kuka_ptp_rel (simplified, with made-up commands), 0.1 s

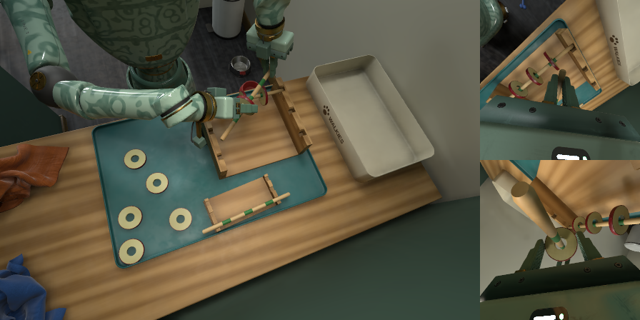R joints 90 2 -68 69 122 -69 -72, 547 184 988, -10 83 -55, -59 -49 -64, 62. L joints 141 62 -114 127 130 -110 47, 451 302 989, 20 17 -97, 74 62 26, 10. Torso joints 222. Base. Camera 843 -2 1527, -28 22 -93, 34 93 12

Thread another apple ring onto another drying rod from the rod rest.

R: PTP_REL {A1 0.09, A2 -1.49, A3 -0.91, A4 0.93, A5 -2.13, A6 1.72, A7 2.03}
R: GRIP(60.2)
L: GRIP(0.0)
